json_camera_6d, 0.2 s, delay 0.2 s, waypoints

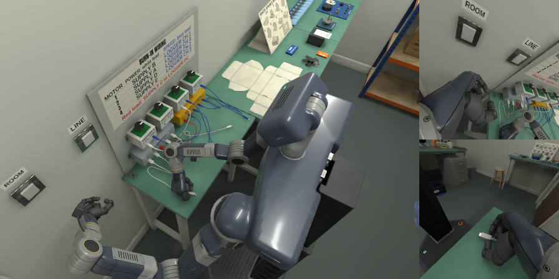R -90 263 1308, 44 61 66, -23 79 -57, 8, tips 17 30 106, 18 63 108, 6 43 74, -10 40 66, -21 39 59. L -346 195 893, 36 -35 86, 93 9 -35, 11, tips 17 -28 106, 17 -66 108, 7 -43 74, -10 -40 66, -21 -39 60. Base. Camera 1216, 2 -59 -81
{"right": {"position": [-0.090, 0.263, 1.308], "rotation": [0.865, -0.100, -0.492, -0.235, 0.787, -0.571], "gripper": 0.008, "thumb": [0.017, 0.030, 0.106], "index": [0.018, 0.063, 0.108], "middle": [0.006, 0.043, 0.074], "ring": [-0.010, 0.040, 0.066], "little": [-0.021, 0.039, 0.059]}, "left": {"position": [-0.346, 0.195, 0.893], "rotation": [-0.048, -0.931, -0.362, 0.932, 0.088, -0.352], "gripper": 0.011, "thumb": [0.017, -0.028, 0.106], "index": [0.017, -0.066, 0.108], "middle": [0.007, -0.043, 0.074], "ring": [-0.010, -0.040, 0.066], "little": [-0.021, -0.039, 0.060]}, "base": [0.000, 0.000, 0.000]}

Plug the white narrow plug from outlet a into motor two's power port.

{"right": {"position": [-0.090, 0.266, 1.314], "rotation": [0.861, -0.094, -0.500, -0.245, 0.784, -0.570], "gripper": 0.008, "thumb": [0.016, 0.030, 0.107], "index": [0.018, 0.063, 0.108], "middle": [0.006, 0.044, 0.074], "ring": [-0.010, 0.040, 0.066], "little": [-0.022, 0.040, 0.058]}, "left": {"position": [-0.346, 0.195, 0.893], "rotation": [-0.052, -0.933, -0.357, 0.934, 0.081, -0.347], "gripper": 0.012, "thumb": [0.017, -0.028, 0.106], "index": [0.017, -0.066, 0.108], "middle": [0.007, -0.043, 0.074], "ring": [-0.010, -0.040, 0.066], "little": [-0.021, -0.039, 0.060]}, "base": [0.000, 0.000, 0.000]}
